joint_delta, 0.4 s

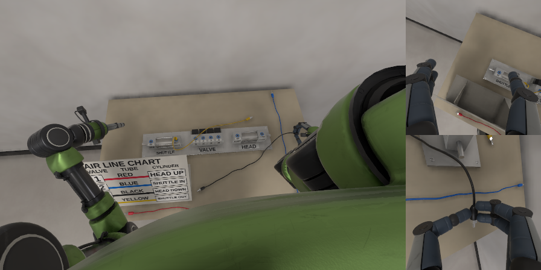R joints 70 15 67 2 -102 -62, 308 -597 928, 56 18 -80, 81 -30 50, 6, tips 0 -12 128, 12 12 131, -12 12 130. L joints 13 -5 131 39 -101 87, 490 246 1174, 47 13 -87, 9 -99 -10, 126, tips 0 75 145, 12 -74 147, -12 -74 147. Torso joints 840. Base. Head -19 67. Camera 88 -21 1822, 37 -13 -92, -32 -95 0

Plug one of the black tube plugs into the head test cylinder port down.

R553448556677440549494t500506497i500494497m500496498 B500500500
